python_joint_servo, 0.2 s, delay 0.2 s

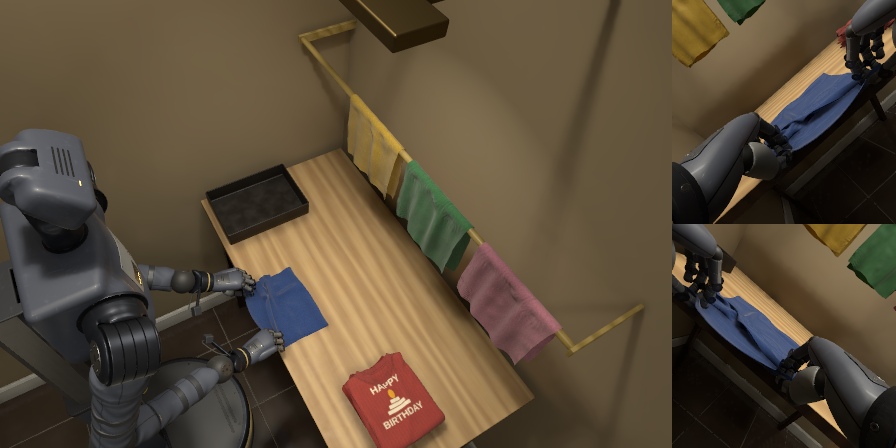R joints -26 5 -17 94 -51 -8 51, 377 -106 808, 42 9 -90, 88 19 43, 0, tips 16 45 121, 21 58 125, 4 59 124, -12 54 122, -28 57 109. L joints -23 7 -22 93 -51 -10 52, 381 83 809, 41 -12 -90, -87 24 -43, 0, tips 16 -45 121, 21 -58 125, 4 -59 124, -13 -56 122, -28 -58 109. Torso joints 881. Base. Camera 190 -693 2248, 33 49 -81, 86 -50 4
right.servo_j([-0.452, 0.093, -0.298, 1.636, -0.889, -0.134, 0.883])
right.gripper.move(0.000)
right.move_thumb(0.016, 0.045, 0.121)
right.move_index(0.021, 0.058, 0.125)
right.move_middle(0.004, 0.059, 0.124)
right.move_ring(-0.012, 0.054, 0.122)
right.move_little(-0.028, 0.057, 0.109)
left.servo_j([-0.409, 0.122, -0.378, 1.619, -0.893, -0.169, 0.910])
left.gripper.move(0.000)
left.move_thumb(0.016, -0.045, 0.121)
left.move_index(0.021, -0.058, 0.125)
left.move_middle(0.004, -0.059, 0.124)
left.move_ring(-0.013, -0.056, 0.122)
left.move_little(-0.028, -0.058, 0.109)
torso.move(0.881)
base.move(0.000, 0.000, 0.000)

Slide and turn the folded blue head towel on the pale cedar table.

right.servo_j([-0.457, 0.097, -0.303, 1.640, -0.885, -0.142, 0.882])
right.move_thumb(0.017, 0.051, 0.118)
right.move_index(0.021, 0.049, 0.122)
right.move_middle(0.004, 0.056, 0.123)
right.move_ring(-0.012, 0.055, 0.122)
left.servo_j([-0.414, 0.125, -0.381, 1.626, -0.890, -0.174, 0.908])
left.move_thumb(0.017, -0.051, 0.119)
left.move_index(0.021, -0.051, 0.123)
left.move_middle(0.004, -0.056, 0.123)
left.move_ring(-0.013, -0.055, 0.122)
left.move_little(-0.027, -0.058, 0.109)
